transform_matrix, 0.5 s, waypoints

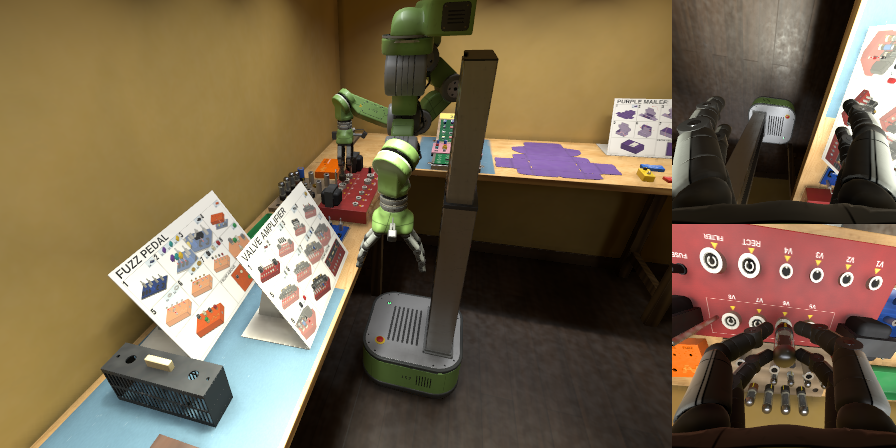R 347 -88 177, -1 0 -100, -14 99 0, 22, tips 18 -19 147, 18 19 146, -18 21 147, -18 -20 147. L 44 574 203, 0 0 -100, 99 12 0, 126, tips 18 74 147, 18 -74 147, -18 -74 147, -18 74 147. Base. Camera -54 1258 722, 28 -81 -51, -95 -30 -4
right matrix: -0.990 -0.137 -0.006 0.347 -0.137 0.991 0.002 -0.088 0.005 0.003 -1.000 0.177; gripper: 0.022; thumb: 0.018 -0.019 0.147; index: 0.018 0.019 0.146; middle: -0.018 0.021 0.147; ring: -0.018 -0.020 0.147
left matrix: -0.116 0.993 0.002 0.044 0.993 0.116 0.001 0.574 0.001 0.002 -1.000 0.203; gripper: 0.126; thumb: 0.018 0.074 0.147; index: 0.018 -0.074 0.147; middle: -0.018 -0.074 0.147; ring: -0.018 0.074 0.147
base: 0.000 0.000 0.000

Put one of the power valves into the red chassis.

right matrix: -0.989 -0.146 0.013 0.348 -0.146 0.989 0.005 -0.089 -0.014 0.003 -1.000 0.165; thumb: 0.018 -0.019 0.146; index: 0.018 0.019 0.147; middle: -0.018 0.008 0.143; ring: -0.018 -0.009 0.144
left matrix: -0.116 0.993 0.003 0.044 0.993 0.116 0.002 0.574 0.001 0.003 -1.000 0.203
